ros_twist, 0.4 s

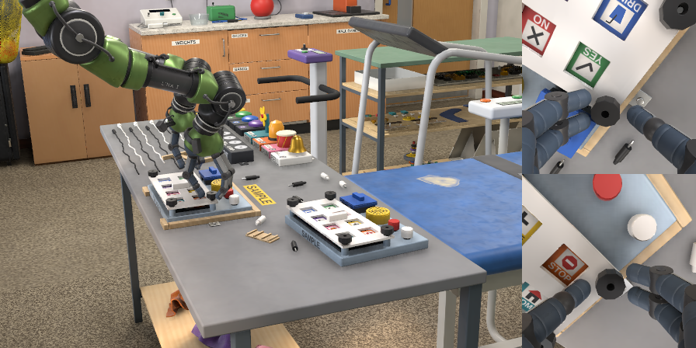R 547 -116 867, 8 -5 -100, 79 -61 9, 31, tips 0 -25 146, 12 23 146, -12 23 147. L 547 121 867, 5 -8 -100, -46 88 -9, 31, tips 0 24 145, 12 -24 147, -12 -23 146. Base. Camera 196 -1605 1387, 29 91 -30, 95 -31 -3

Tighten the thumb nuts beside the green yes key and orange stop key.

right_twist: {linear: {x: -0.001, y: -0.005, z: -0.001}, angular: {x: 0.01, y: -0.01, z: 2.06}}
right_gripper: {position: 0.031}
right_thumb: {thumb_x: 0.000, thumb_y: 0.000, thumb_z: 0.000}
right_index: {index_x: 0.000, index_y: 0.000, index_z: 0.000}
right_middle: {middle_x: 0.000, middle_y: 0.000, middle_z: 0.000}
left_twist: {linear: {x: -0.002, y: -0.005, z: 0.000}, angular: {x: 0.00, y: 0.00, z: 2.07}}
left_gripper: {position: 0.031}
left_thumb: {thumb_x: 0.000, thumb_y: 0.000, thumb_z: 0.000}
left_index: {index_x: 0.000, index_y: 0.000, index_z: 0.000}
left_middle: {middle_x: 0.000, middle_y: 0.000, middle_z: 0.000}
cmd_vel: {linear: {x: 0.000, y: 0.000}, angular: {z: 0.000}}
